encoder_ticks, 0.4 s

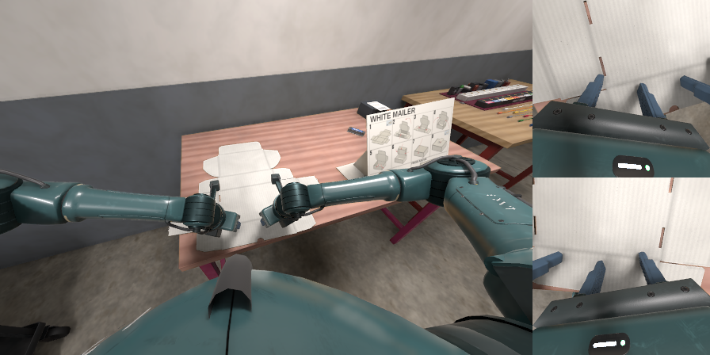R joints 70 37 -100 115 -137 67 66, 426 -77 20, 38 16 -91, 40 -92 0, 60. L joints 81 32 -113 115 -135 62 79, 423 70 21, 38 -14 -91, -35 -94 0, 60. Torso joints 399. Base. Head -8 45. Camera 110 -11 529, 70 -10 -71, -14 -99 0
2841,2465,914,3362,488,2808,2801,60,2969,2411,767,3361,511,2758,2944,60,399,0,0,2048,1957,2561

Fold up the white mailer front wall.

2907,2471,891,3225,708,2562,2354,60,3025,2407,769,3418,589,2783,2860,55,400,0,0,2048,1957,2561
